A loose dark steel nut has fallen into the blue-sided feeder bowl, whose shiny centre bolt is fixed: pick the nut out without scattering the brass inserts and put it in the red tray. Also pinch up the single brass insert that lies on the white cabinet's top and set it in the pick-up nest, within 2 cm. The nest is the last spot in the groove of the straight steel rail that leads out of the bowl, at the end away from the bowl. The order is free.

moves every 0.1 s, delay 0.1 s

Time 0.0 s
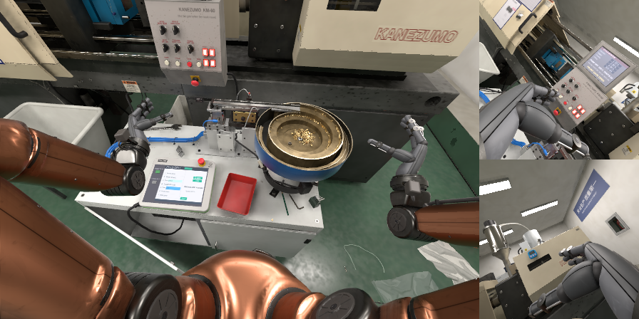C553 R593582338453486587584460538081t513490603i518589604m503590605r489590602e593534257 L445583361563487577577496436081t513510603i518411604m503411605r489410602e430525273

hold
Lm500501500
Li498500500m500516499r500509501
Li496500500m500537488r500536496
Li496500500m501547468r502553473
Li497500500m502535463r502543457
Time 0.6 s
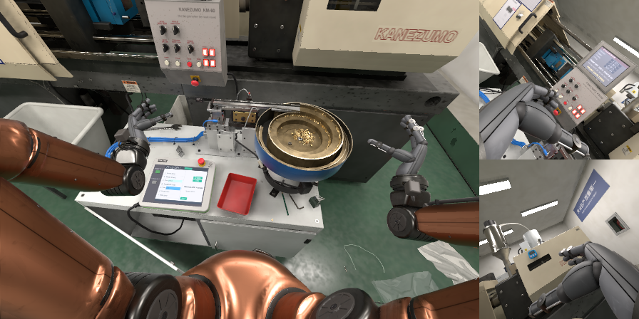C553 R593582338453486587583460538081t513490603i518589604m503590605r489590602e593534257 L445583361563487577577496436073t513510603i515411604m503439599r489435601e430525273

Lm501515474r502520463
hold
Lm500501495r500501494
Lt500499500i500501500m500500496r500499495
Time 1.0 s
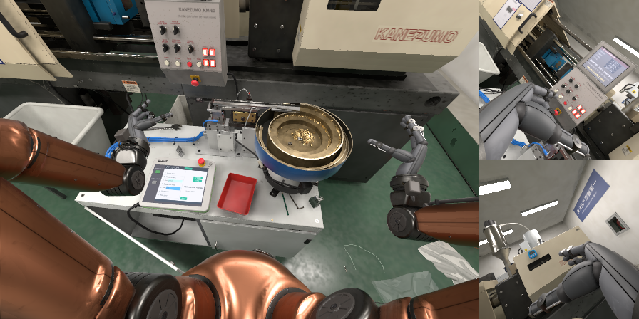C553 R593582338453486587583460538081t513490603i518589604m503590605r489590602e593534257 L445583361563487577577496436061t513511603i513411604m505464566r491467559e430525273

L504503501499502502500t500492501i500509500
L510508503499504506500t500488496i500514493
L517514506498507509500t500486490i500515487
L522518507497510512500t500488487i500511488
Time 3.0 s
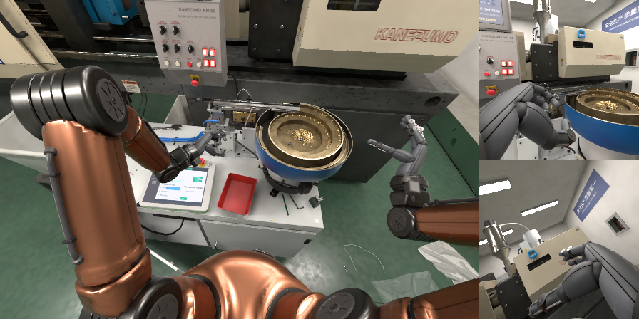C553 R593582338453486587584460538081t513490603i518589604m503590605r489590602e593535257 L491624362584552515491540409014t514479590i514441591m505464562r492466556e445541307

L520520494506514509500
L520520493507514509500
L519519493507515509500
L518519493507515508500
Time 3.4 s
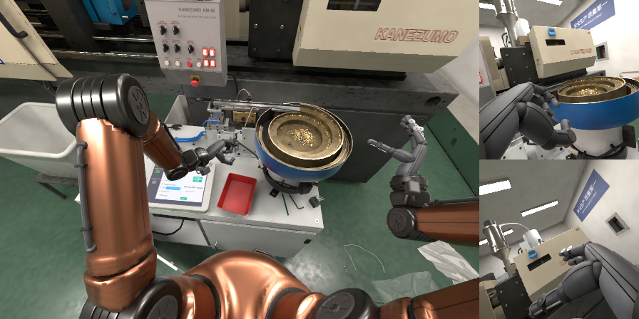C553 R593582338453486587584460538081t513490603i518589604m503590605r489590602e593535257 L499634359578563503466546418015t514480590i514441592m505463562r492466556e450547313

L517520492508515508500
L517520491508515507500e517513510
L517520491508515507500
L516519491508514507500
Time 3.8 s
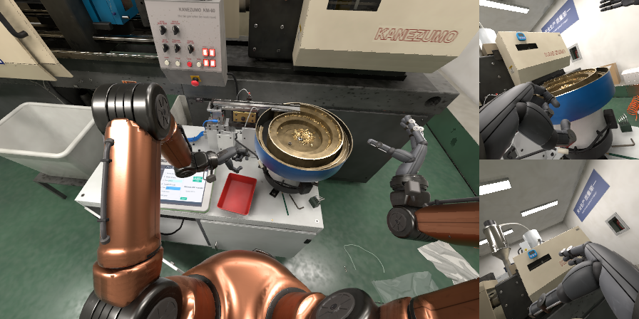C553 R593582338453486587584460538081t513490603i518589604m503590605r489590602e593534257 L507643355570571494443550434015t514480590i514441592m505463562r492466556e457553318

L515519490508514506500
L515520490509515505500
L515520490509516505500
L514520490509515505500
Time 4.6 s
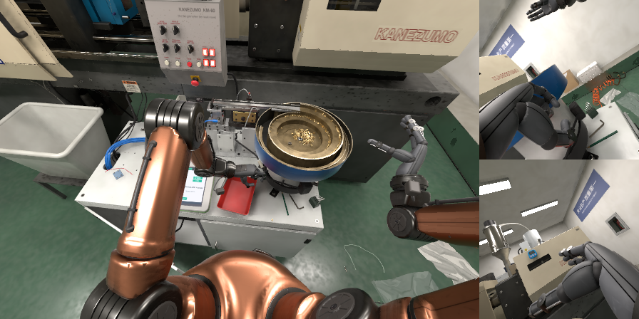C553 R593582338453486587584460538081t513490603i518589604m503590605r489590602e593534257 L520663345552585487415550485015t514480590i514441592m505463562r492466556e471567324

L517530489510515506500e526519502
L520535489510513508500
L522540490509510510500
L523544491508506512500
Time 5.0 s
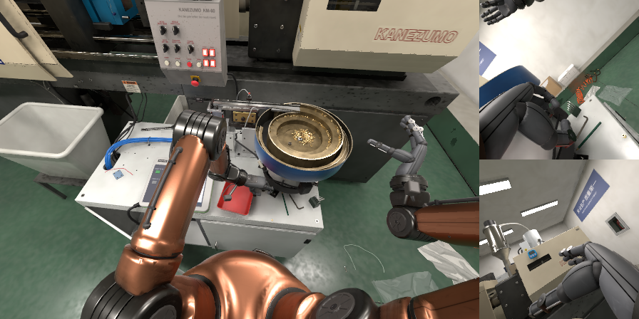C553 R593583338453486587584460538081t513490603i518589604m503590605r489590602e593535257 L527676341541591490409542506015t514480590i514441592m505463562r492466556e480574325

L523546493506501514500
L521547495504497516500
L517546496503496517500
L513544497503496516500e531527487
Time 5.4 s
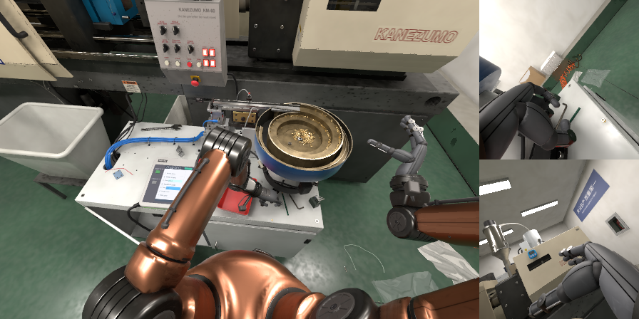C553 R593583338453486587584460538081t513490603i518589604m503590605r489590602e593535257 L536697339520598496403520510015t514480590i514441592m505463562r492466556e493585323

L509538498503496514500
L506529499502497511500
L503517499501499507500
L501507500
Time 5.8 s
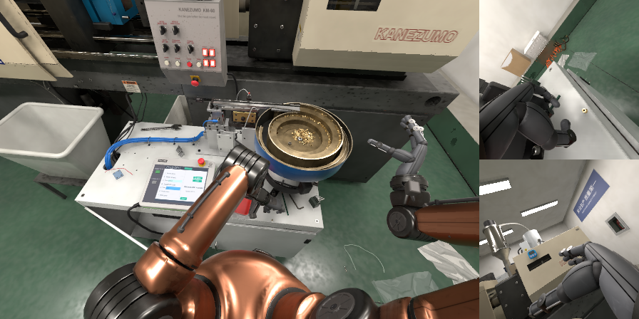C553 R593582338453486587584460538081t513490603i518589604m503590605r489590602e593534257 L539712338501600500400501506015t514480590i514441592m505463562r492466556e504595318

hold
hold
hold
L500500498
L500502497
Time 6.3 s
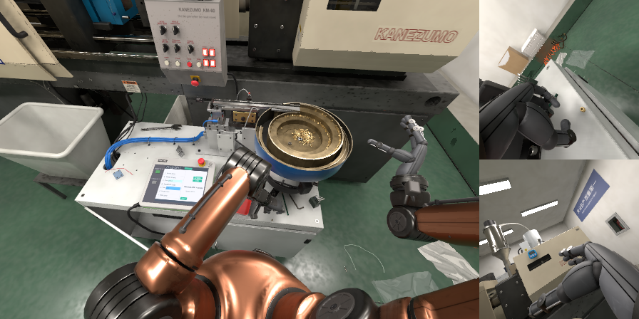C553 R593582338453486587584460538081t513490603i518589604m503590605r489590602e593535257 L539713338500600500400500506015t514480590i514441592m505463562r492466556e505597317

L500504496
L499504496
L499503496500499500500
L500503496
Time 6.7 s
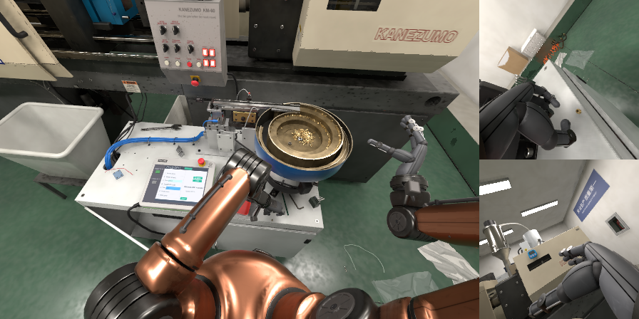C553 R593582338453486587584460538081t513490603i518589604m503590605r489590602e593535257 L539715336500600500400500505015t514480590i514441592m505463562r492466556e505598317

L500504496
L500504496
L500503495
L500503495
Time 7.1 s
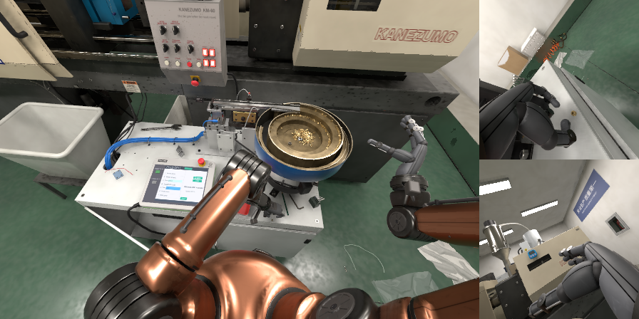C553 R593582338453486587584460538081t513490603i518589604m503590605r489590602e593535257 L539717335500600500400500505015t514480590i514441592m505463562r492466556e505599317

L500504496
L500504496
L500504498
L500505499
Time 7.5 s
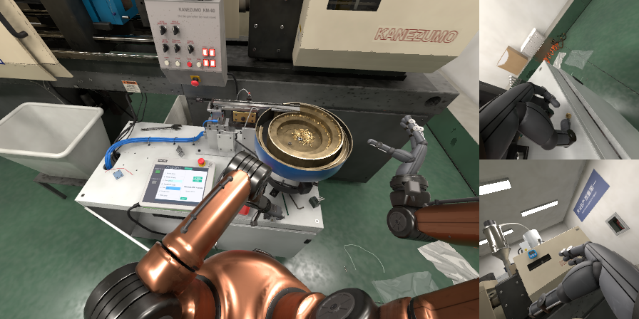C553 R593582338453486587584460538081t513490603i518589604m503590605r489590602e593535257 L539718333500600500400500505015t514480590i514441592m505463562r492466556e505600317

L500505500
L500505500
L500505500
L500505500
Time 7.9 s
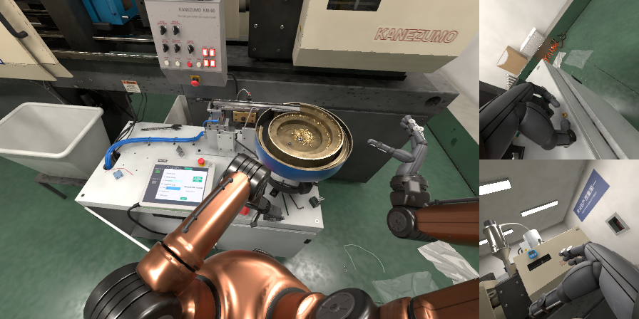C553 R593582338453486587584460538081t513490603i518589604m503590605r489590602e593535257 L539721333500600500400500505015t514480590i514441592m505463562r492466556e505603317

L500504500
L500503500
L500503500
L500500500
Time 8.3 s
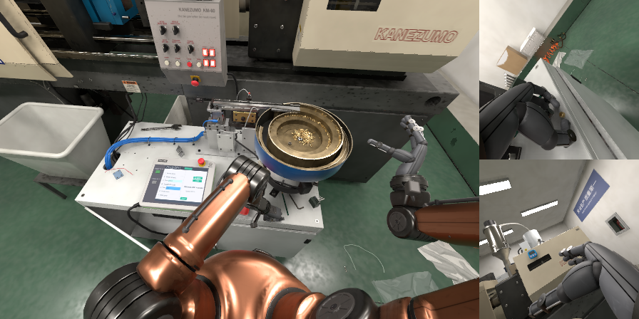C553 R593582338453486587584460538081t513490603i518589604m503590605r489590602e593535257 L540722333500600500400500505014t514480590i514442591m505464562r492466556e505604317

L499499500
hold
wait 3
Lt501496500i501504500
Li501505500
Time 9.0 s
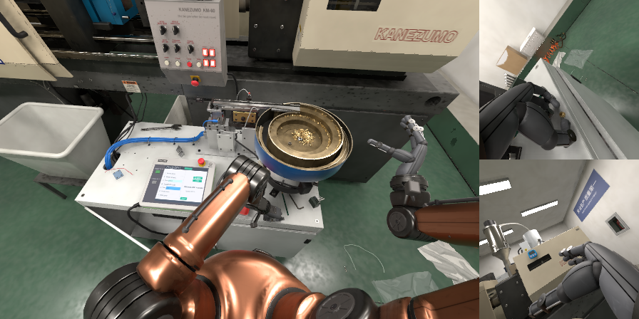C553 R593582338453486587584460538081t513490603i518589604m503590605r489590602e593535257 L539722333500600500400500505015t514480590i514441591m505463562r492466556e505604317

Lt501496500
Li500505500
Lt500498500i500505500
Li500505500
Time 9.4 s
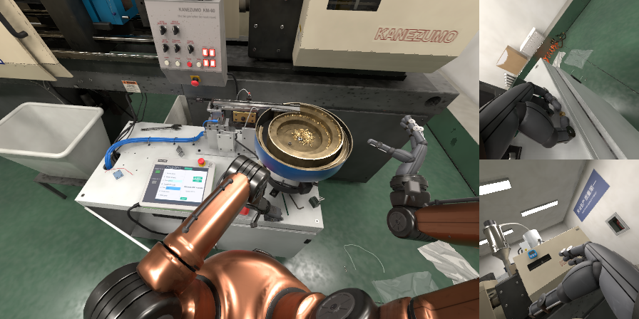C553 R593582338453486587584460538081t513490603i518589604m503590605r489590602e593535257 L539722333500600500400500505006t515475590i515448592m505464562r492466556e505604317

Lt500498500i501505500
Lt500497500
Lt500497500i500502500
Lt500497500
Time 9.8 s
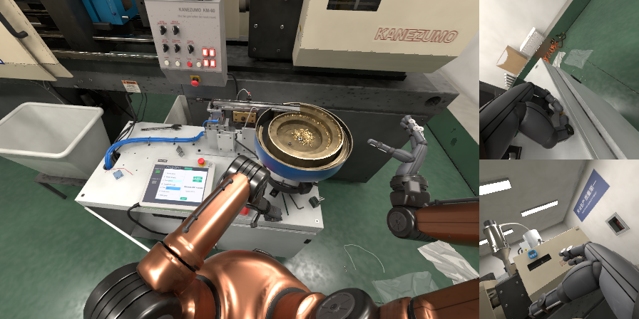C553 R593582338453486587584460538081t513490603i518589604m503590605r489590602e593535257 L539722333500600500400500505001t515472590i516453592m505464562r492466556e505604317

Lt500496500
Lt500500499i500502499
L500500500t500499498i501504498m500500498r500500498
L500501500m500500497
Lt500497499r500500497
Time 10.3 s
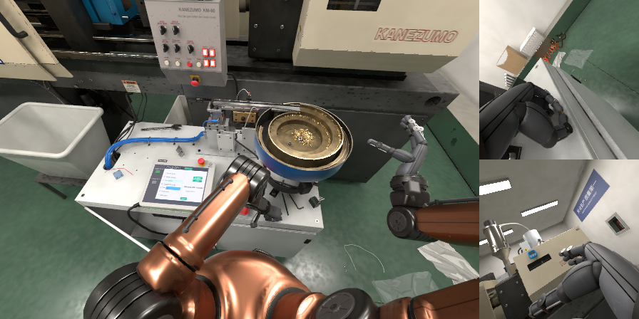C553 R593582338453486587584460538081t513490603i518589604m503590605r489590602e593535257 L539722333500600500400500505000t515471590i516453591m505464562r492466555e505604317

Lm500500497
L499501500r500500498
Lm500500497r500500498
Lt501496499i500503499r500500498
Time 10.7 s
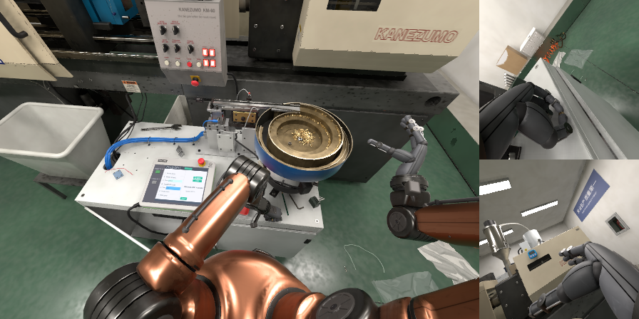C553 R593582338453486587584460538081t513490603i518589604m503590605r489590602e593535257 L539722334500600500400500505000t515471590i516454591m505464558r492466552e505604317

Lm500500498r500500498
Lm500499498r500499498
hold
hold
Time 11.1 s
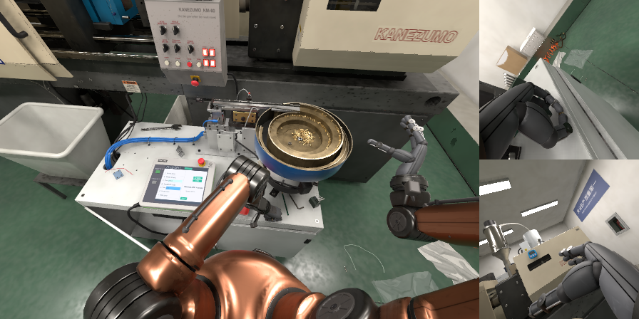C553 R593582338453486587584460538081t513490603i518589604m503590605r489590602e593535257 L539722334500600500400500505000t515471590i516454591m505463555r492465549e505604317

hold
L500500500
hold
hold
L499501500
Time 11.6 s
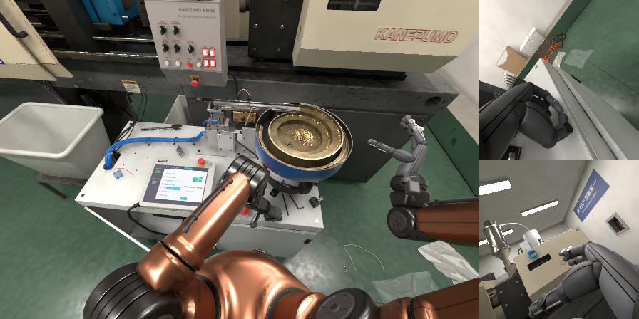C553 R593582338453486587584460538081t513490603i518589604m503590605r489590602e593535257 L539722334500600500400500505000t515471590i516454591m505463554r492465549e505604317

hold
hold
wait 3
L500500500
hold
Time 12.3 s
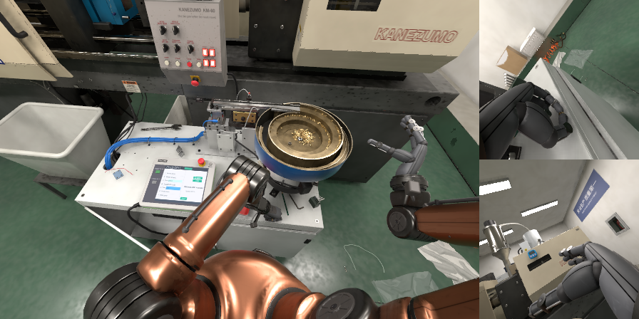C553 R593582338453486587584460538081t513490603i518589604m503590605r489590602e593535257 L539722334500600500400500505000t515471590i516454591m505463554r492465549e505604317

L500501500
hold
hold
L499498500
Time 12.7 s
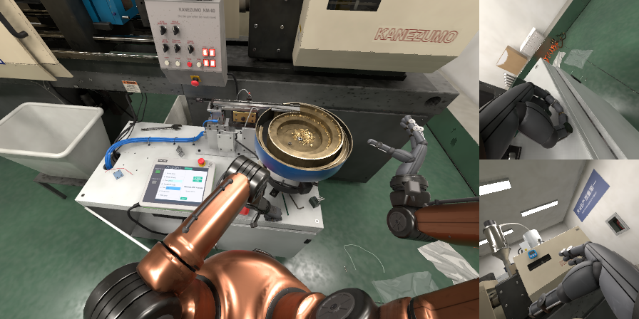C553 R593582338453486587584460538081t513490603i518589604m503590605r489590602e593535257 L539722334500600500400500505000t515471590i516454591m505463554r492465549e505604317

L497494500500500499500
L495488500500499497500
L494482500500498495500
L490473500501497492500
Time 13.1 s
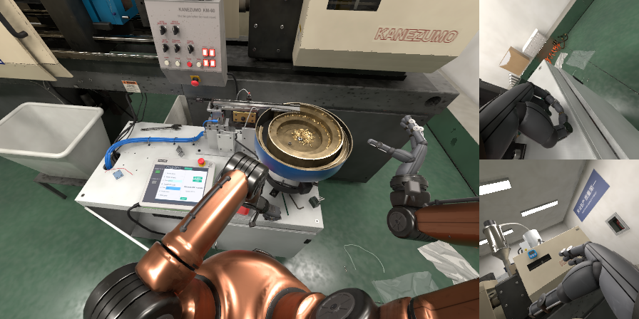C553 R593582338453486587584460538081t513490603i518589604m503590605r489590602e593534257 L538717334504600500400504504000t515471590i516454591m505463554r492465549e503600318

L486466500501495488500
L483462503502493485500
L480461507502492484500e471475512
L477462513503491484500e470481511
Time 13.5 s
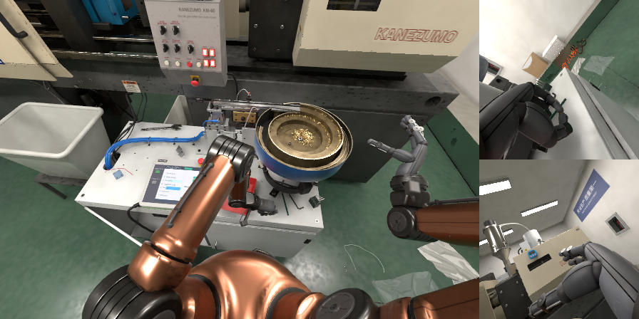C553 R593582338453486587583460538081t513490603i518589604m503590605r489590602e593535257 L532703335521598504402522496000t515470590i516454591m505463554r492465549e495591323

L475464519503490485500
L472466524504489487500
L471468528504488488500
L471468529504487490500
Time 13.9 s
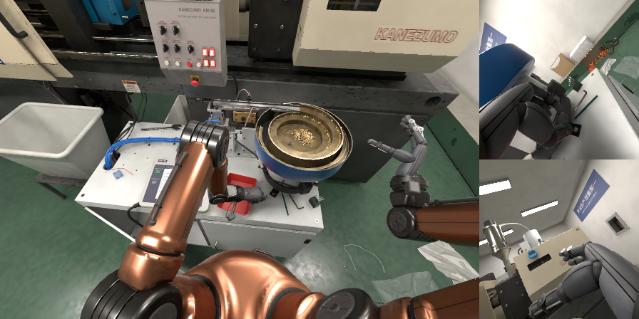C553 R593583338453486587583460538081t513490603i518589604m503590605r489590602e593535257 L521688344540591514411542483000t515470590i516454591m505462554r492465549e481583327

L471468529504487493500
L472468530504486495500
L472468530503485497500e482477495
L472468530502484499500e486474492
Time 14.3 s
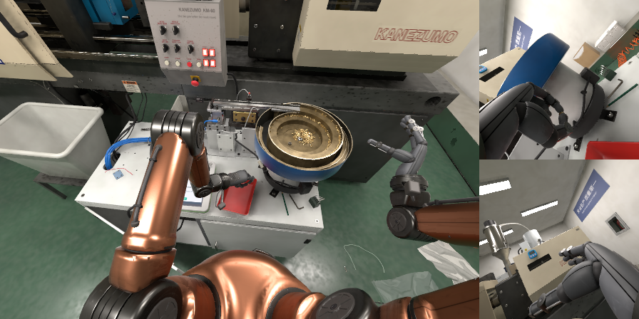C553 R593583338453486587583460538081t513490603i518589604m503590605r489590602e593535257 L509673358544585528421552468000t515470590i516454591m505462554r492465549e468574328

L473468530501484500500e487472490
L473468531501484500500e488473489
L473468532501484500500
L475469534500484500500
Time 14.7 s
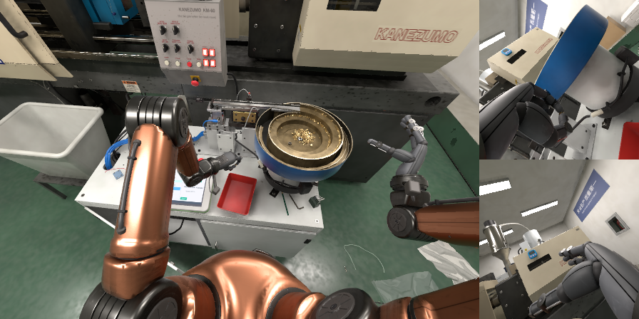C553 R593582338453486587584460538081t513490603i518589604m503590605r489590602e593534257 L496659372536584540431553450000t515470590i516454591m505463554r492465549e462563324

L477471537500484499500
L479473539500483499500
L480475541500483499500
L482476543500485499500
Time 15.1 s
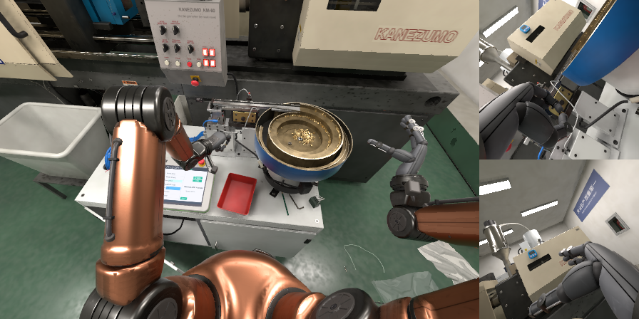C553 R593582338453486587584460538081t513490603i518589604m503590605r489590602e593534257 L486647388527584547446554435000t515470590i516454591m505462554r492465549e458555319

L482477544500485499500
L482476544500485499500e505499500
L483476543500486498500e505502501
L483477544500487498500e503506503
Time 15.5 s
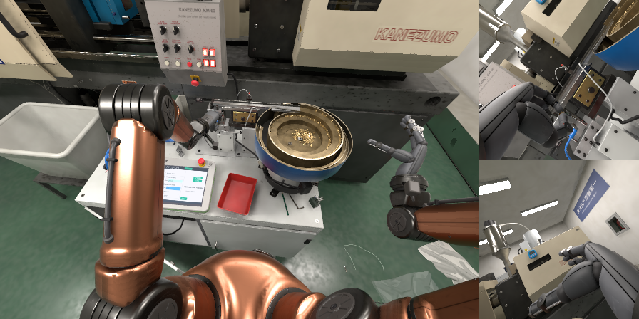C553 R593582338453486587584460538081t513490603i518589604m503590605r489590602e593535257 L477635410517584552465554423000t515470590i516454591m505463554r492465549e459553318

L483479545500487498500
L486483547500488498500
L491490548499488498500
L497499547496490499500
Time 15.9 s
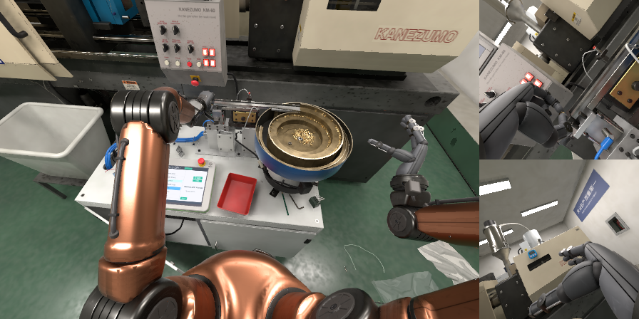C553 R593582338453486587584460538081t513490603i518589604m503590605r489590602e593534257 L471628428511584553480554418000t515470590i516454591m505463554r492465549e459558321

L504506543494493500500
L504508535494495500500
L503507526495496500500
L498504515
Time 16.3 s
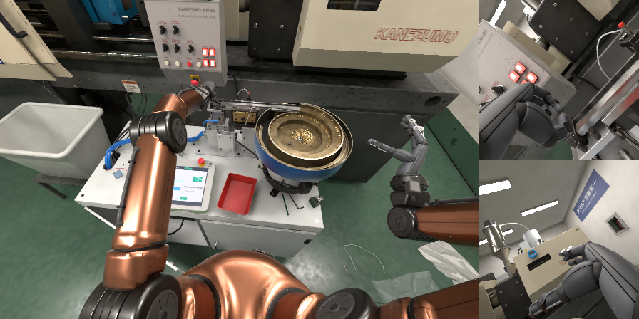C553 R593582338453486587584460538081t513490603i518589604m503590605r489590602e593534256 L472630445506588546489547412000t515470590i516454591m505463554r492465549e456577328

L497502506
L499499501500500500500
hold
hold
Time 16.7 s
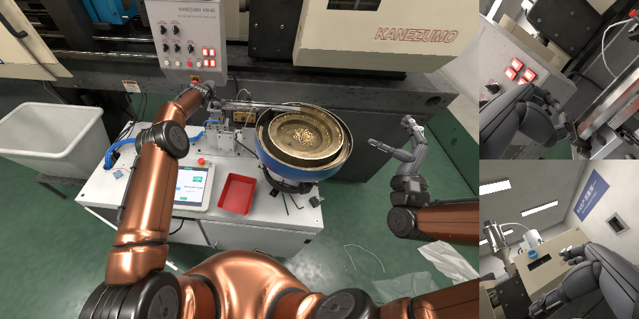C553 R593582338453486587583460538081t513490603i518589604m503590605r489590602e593534257 L471631448506589545490545411000t515470590i516454591m505463554r492465549e455586331

hold
L501502500
L501504500
L501505500
L501505500
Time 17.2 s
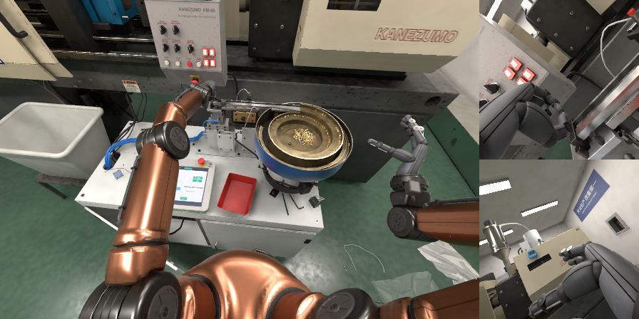C553 R593582338453486587584460538081t513490603i518589604m503590605r489590602e593534257 L471632448506589545490545411000t515470590i516454591m505463554r492465549e455587331

L501505500500500501500
L501504500
L501505501
L502505501
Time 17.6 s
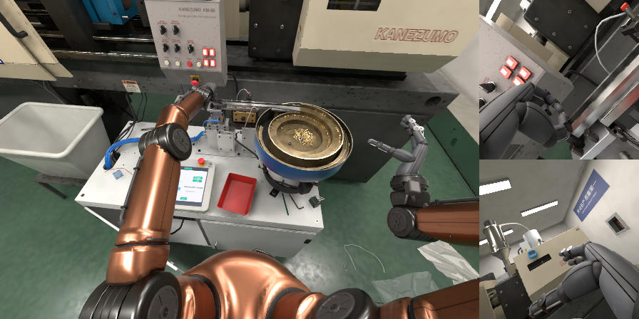C553 R593582338453486587584460538081t513490603i518589604m503590605r489590602e593534257 L472634448505589545490545411000t515470590i516454591m505463554r492465549e456589331

L501506500
L500504499
L500505499
L500504500
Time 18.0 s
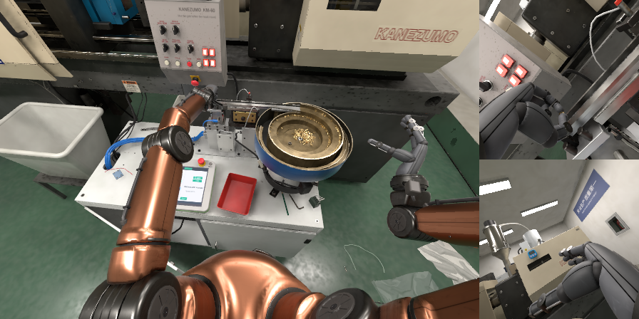C553 R593582338453486587584460538081t513490603i518589604m503590605r489590602e593534257 L472637448505589545490545411000t515470590i516454591m505463554r492465549e456591331

L500505500
L499504500
L500500500
L500499500
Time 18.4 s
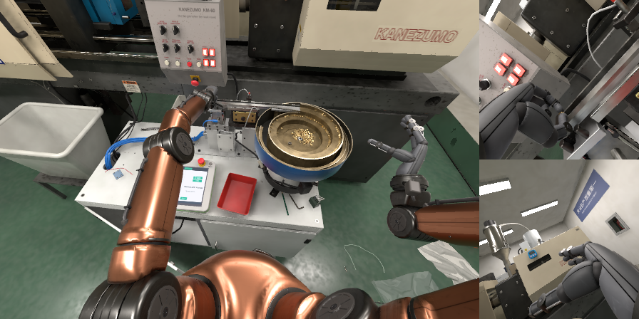C553 R593582338453486587584460538081t513490603i518589604m503590605r489590602e593534257 L472638448505589545490545411000t515470590i516454591m505463554r492465549e456592332

hold
hold
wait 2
Lt500498499r500499499
Lt500499500i500501500r500500499
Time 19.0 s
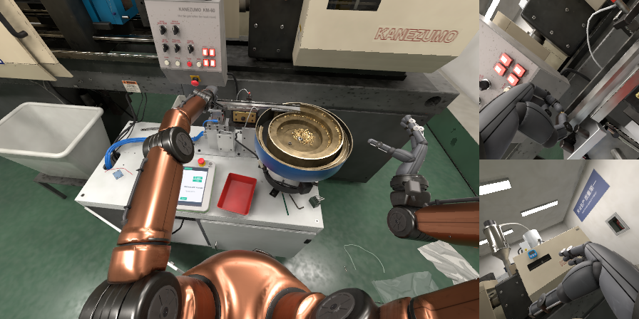C553 R593582338453486587584460538081t513490603i518589604m503590605r489590602e593534257 L472638448505589545490545411000t515470590i516454591m505463554r492465549e456592331

Lt500501500i500499500r500501500
Lt500504500i500496500r500501501
Lt500506500i499493500r500500501
Lt500508501i499492500m500501504r500500503
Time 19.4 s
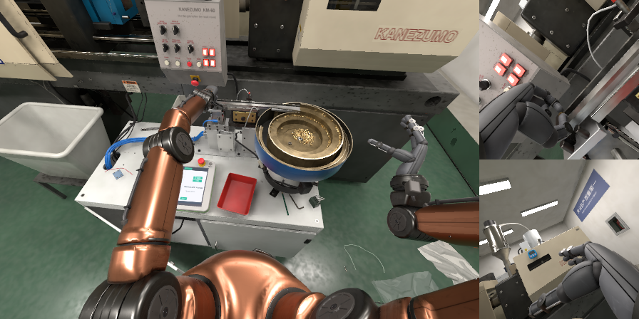C553 R593582338453486587584460538081t513490603i518589604m503590605r489590602e593534257 L472638448505589545490545411001t515471590i516452592m505463554r492465549e456592331

Lt499507501i499495500m500501506r500501505
Lm500501506
Lt499504501m500500504r500500503
Lr500500502
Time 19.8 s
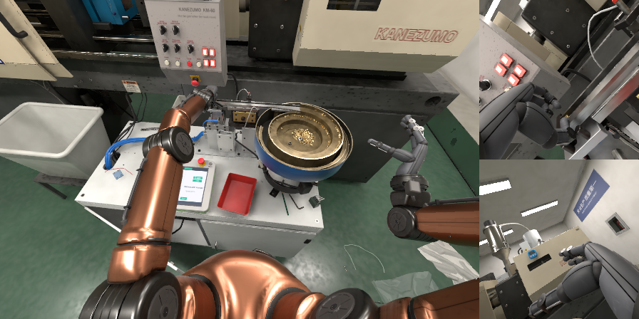C553 R593582338453486587584460538081t513490603i518589604m503590605r489590602e593534257 L472638448505589545490545411011t514478590i514445592m505464560r492466554e456592331

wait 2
Lm500500501
Ri499500500m500493500r500498500
Ri497500500m500474495r500479500 Lt500501501
Ri496500500m501456478r501454487
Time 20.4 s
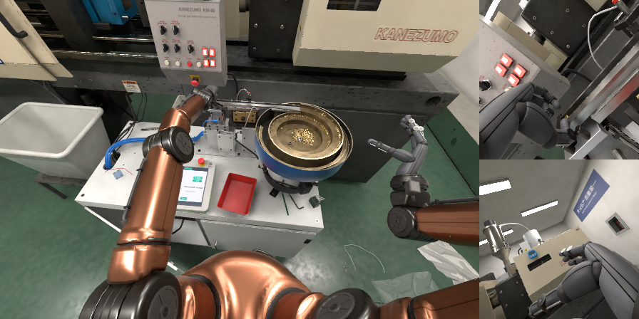C553 R593582338453486587584460538081t513490603i517589604m503585605r489588602e593534257 L472637448505589545490545411012t514479590i514445592m505464562r492466555e456592331

Ri496500500m502457461r502451465
Rm501475464r502468455 Lt500501501
Rm501492480r501490470
Rm500499493r501499487
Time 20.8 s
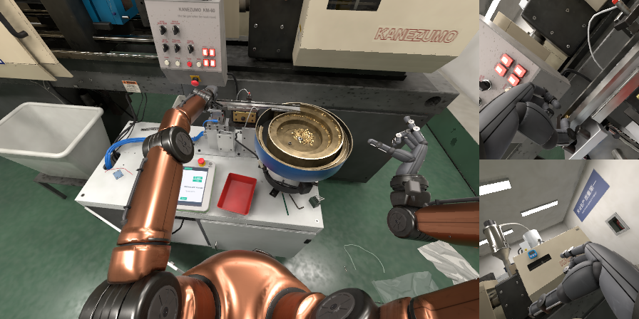C553 R593582338453486587584460538061t513489603i513589604m505537565r491534560e593534257 L472637448505589545490545411011t514478590i514445592m505464562r492466555e456592331

Rm500500498r500500495 Lt500500501
R499500501500500499500t500506501i500493500 L499501500t499508502i499492500
R498502503499498496500t500510499i500485494 L499497500t498519506i498481505
R496504506498496492500t500512495i500485489 L500492499501500500500t498527511i498475512
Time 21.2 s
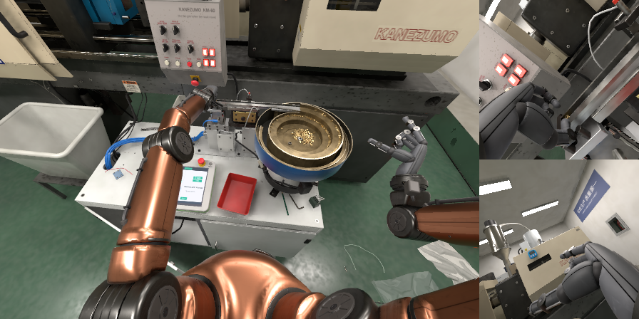C553 R593582338453487587583459538055t513493604i513583604m505537563r492534555e593534257 L472637448505589545490545411017t514481591i514440592m505464562r492466555e456592331

R494506509498495487500t500513488i500488488 L502485497504500500500t498533508i499475511
R493507510498495485500t500511488i501491493 L502477495507500499500t502520504
R494507510497495486500t500511491i501490497 L500473489507500499500t500506501
R494506509497495487500t501510496i501493499 L497472484507500499500i501499500
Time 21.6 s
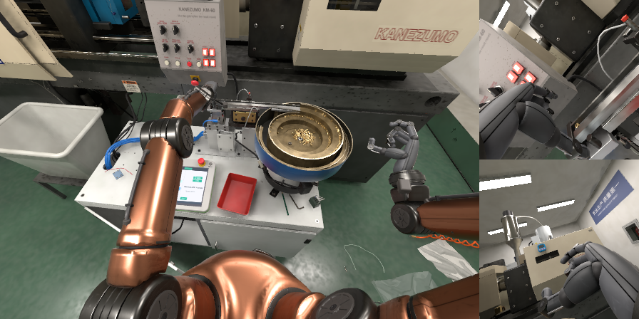C553 R590586343445501583569445547027t513511592i513564592m505537563r491534555e594536259 L473629446506585552490552415063t513514602i512413604m505464562r492466555e462577329

R493505509498495487500i501495500 L494473479506500499500e517459485
R492506510498494485500i500497500 L494476470504499500500e512455480
R492507511497493484500t500501500 L495478463e509454477
R493508512497494484500 L497480463500500500500e506460476
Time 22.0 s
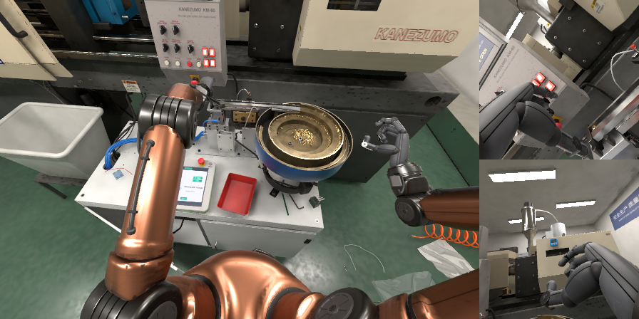C553 R587589346440515579553434553018t514518590i514559592m505537563r491534555e595537260 L471619435506582558491558419061t512511603i513411604m505464562r492466555e467563323

R492508512497494483500t500502500 L498484468
R491507512497494483500i500497499m500500499 L499488475
R491507512497494484500i500499500 L499492484
R491508512496493484500i500501500 L500497493
